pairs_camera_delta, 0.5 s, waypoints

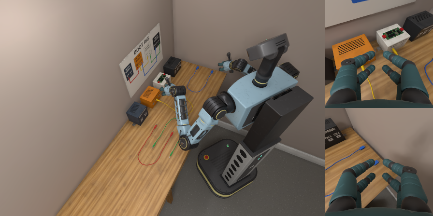R 452 -323 1423, -25 -21 95, 92 -35 17, 16, tips 19 -16 131, 19 16 131, -19 16 131, -19 -16 131. L 19 -135 1328, -37 -15 92, 84 -47 26, 16, tips 19 16 131, 19 -16 131, -19 -16 131, -19 16 131. Base. Camera 1945, -8 -59 -80

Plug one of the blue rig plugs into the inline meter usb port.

R: position x=-2 y=+2 z=-3 rotation rx=+0.1 ry=+0.1 rz=+0.0 grip=+1 thumb thumb_x=+0 thumb_y=+0 thumb_z=+1 index index_x=+0 index_y=+0 index_z=+0 middle middle_x=+0 middle_y=+0 middle_z=+0 ring ring_x=+0 ring_y=+0 ring_z=+0 | L: position x=-2 y=+3 z=-1 rotation rx=+0.1 ry=+0.1 rz=+0.0 grip=-1 thumb thumb_x=+0 thumb_y=+0 thumb_z=+0 index index_x=+0 index_y=+0 index_z=+0 middle middle_x=+0 middle_y=-1 middle_z=+0 ring ring_x=+0 ring_y=+1 ring_z=+0 | base forward=+4 left=-13 turn_left=-2.2
